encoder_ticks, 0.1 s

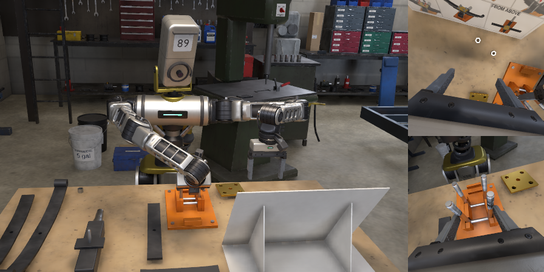R joints 92 -16 -115 35 -32 113 -132, 375 65 105, -77 -5 -64, -6 100 0, 75. L joints 109 60 -96 99 -79 99 -138, 442 310 182, 0 0 -100, 6 -100 0, 94. Torso joints 389. Base. Camera 1590 1 720, -94 8 -33, 7 100 3
3095,1866,740,2444,1686,3338,548,75,3283,2735,959,3169,1144,3171,477,94,389,0,0,2048

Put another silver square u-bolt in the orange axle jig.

3078,1860,735,2430,1675,3334,537,65,3283,2736,959,3170,1144,3171,478,94,389,0,0,2048
